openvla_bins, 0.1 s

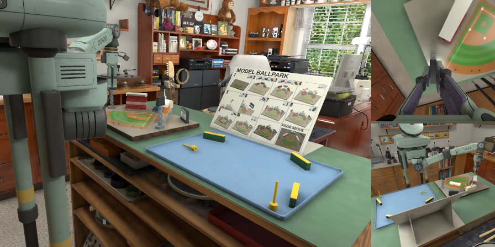R -362 -195 1355, -5 96 27, 38 27 -89, 11. Base. Camera 349, 5 -96 -27

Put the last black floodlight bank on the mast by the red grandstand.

128 128 128 128 128 128 64 128 128 128
